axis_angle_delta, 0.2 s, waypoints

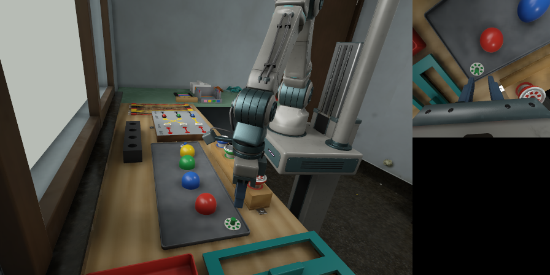R 372 415 80, 0 -1 -100, -26 -96 1, 29. Camera 525 828 408, -13 -91 -39, -99 11 8

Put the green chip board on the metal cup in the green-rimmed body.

position: 0.9 1.0 -1.8; rotation: 0.97 0.24 -0.10 0.7
